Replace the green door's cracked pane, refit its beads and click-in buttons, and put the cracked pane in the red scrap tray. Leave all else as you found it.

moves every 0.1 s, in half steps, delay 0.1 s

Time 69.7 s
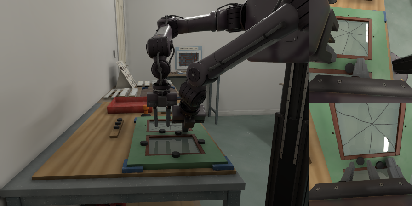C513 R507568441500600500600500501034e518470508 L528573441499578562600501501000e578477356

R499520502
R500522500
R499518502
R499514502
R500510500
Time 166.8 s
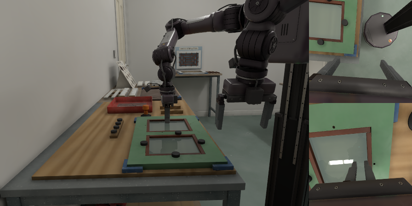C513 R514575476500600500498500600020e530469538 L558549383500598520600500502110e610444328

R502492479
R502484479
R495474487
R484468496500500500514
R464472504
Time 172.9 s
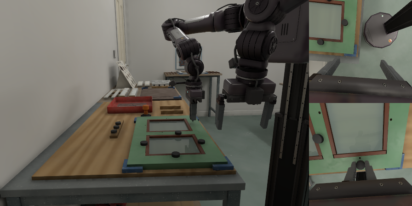C513 R540568464500600500498500600023e525470529 L558549383500598520600500502110e610444328

R492504499
R489506500
R491506501
R496506500
R500508500
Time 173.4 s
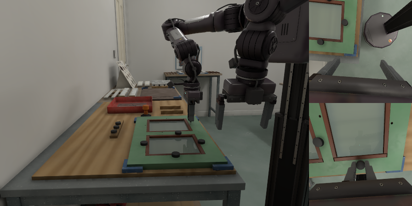C513 R538570463500600500498500600023e525470529 L558549383500598520600500502110e610444328

R502508501
R502508501
hold
hold
hold
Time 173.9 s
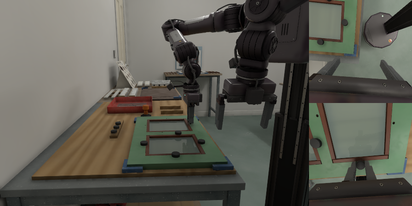C513 R538572463500600500498500600023e525471529 L558549383500598520600500502110e610444328

hold
R502506501
R502512501
R502516501
R502518501
R502522501
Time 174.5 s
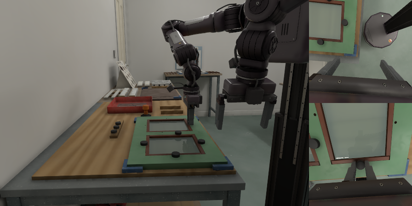C513 R538574463500600500498500600023e525472528 L558549383500598520600500502110e610444328

R500524500
R500518500
R500508500
R502500501
R502494501
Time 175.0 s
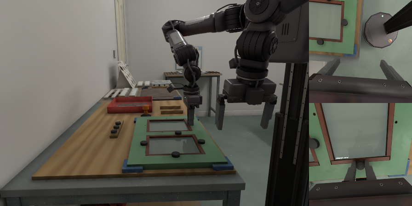C513 R538574463500600500498500600023e525472528 L558549383500598520600500502110e609444329

R502492501
hold
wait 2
R502494501500500500511
hold
hold
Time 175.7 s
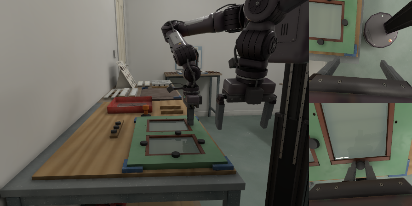C513 R538574463500600500498500600023e525472529 L558549383500598520600500502110e610444328

R500494500
R498484499
R493478501
R474476504
R452478506e502480505
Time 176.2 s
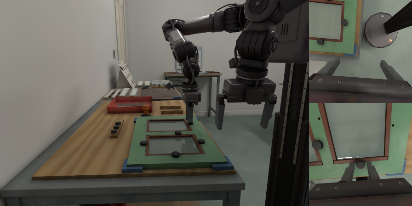C513 R536570464500600500498500600034e525471529 L558549383500598520600500502110e610444328

R426484506
R407492509
R398498511
R396500511
R394498510
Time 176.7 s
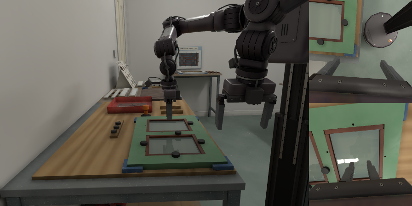C513 R515568466500600500498500600034e526467531 L558549383500598520600500502110e610444328

R394498510e486492472
R396498511e479494461
R396498511e478496454
R397500509
R397500509
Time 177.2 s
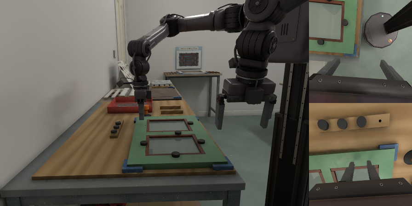C513 R482568469501600500498500600034e522466524 L558549383500598520600500502110e610444328

R403498509
R414496509
R439496507
R464498504
R486498503
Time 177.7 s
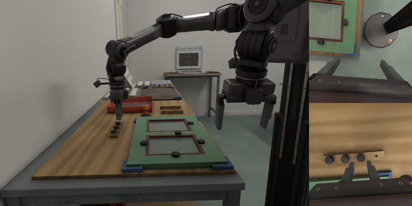C513 R460568470501600500498500600034e518468508 L558549383500598520600500502110e610444328

hold
hold
hold
R502508501
R502518501
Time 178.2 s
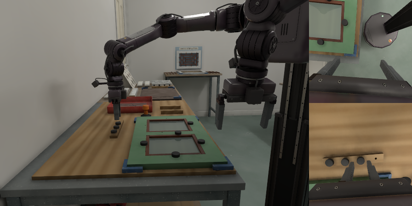C513 R458568471500600500498500600034e517468506 L558549383500598520600500502110e610444328

R504522502
R504520502
R506516500
R504510500
R503504499
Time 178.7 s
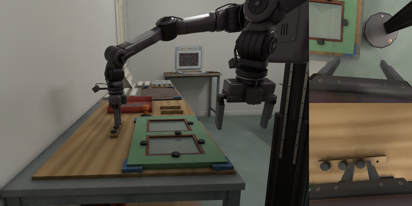C513 R458574471500600500498500600034e517471504 L558549383500598520600500502110e610444328

hold
hold
R504498502500500500466
hold
hold
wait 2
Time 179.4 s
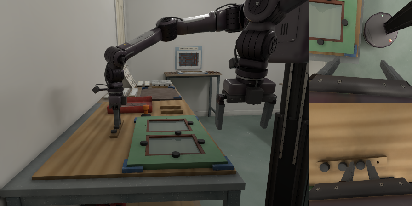C513 R458575471500600500498500600033e517472504 L558549383500598520600500502110e610444328

hold
R504496500
R504486500
R506474500
R514468504
R526466506
